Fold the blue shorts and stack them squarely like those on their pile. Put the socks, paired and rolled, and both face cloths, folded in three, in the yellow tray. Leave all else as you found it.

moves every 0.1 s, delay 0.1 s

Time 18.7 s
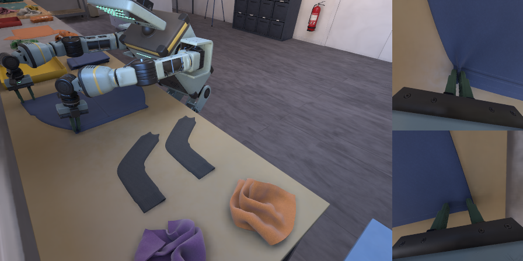C537 R276652514500600500422500437040e328597571 L367654453489599491577514562008e448591469

R499504500
R500505499
R500505499
hold
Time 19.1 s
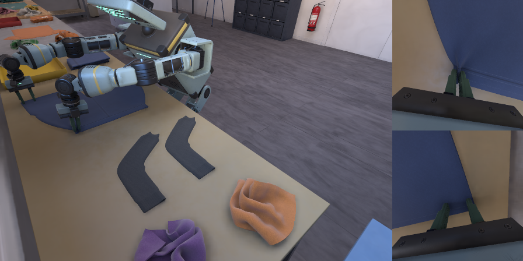C537 R276653514500600500422500437040e328598571 L367654453489599491577514562008e448591469

hold
R500504500500500500494
R501504501500500500490
R501504501
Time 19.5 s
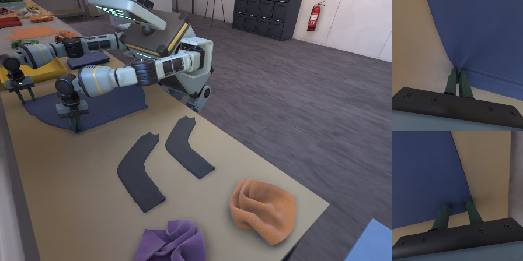C537 R276654514500600500422500437031e328598571 L367654453489599491577514562008e448591469

R501504501500500500494
R501504501
R501504501500500500495
R501504502
